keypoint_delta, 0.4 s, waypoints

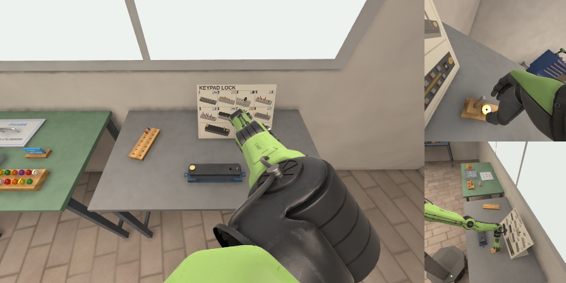R 221 752 561, 0 100 0, 96 0 -30, 37, tips 15 20 125, 24 73 125, 6 73 126, -10 40 66. Base. Head -46 52. Camera 812, 0 78 62, 100 0 0

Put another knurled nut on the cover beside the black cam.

R495501502501501500501500500t500500500r500500499 B499500497
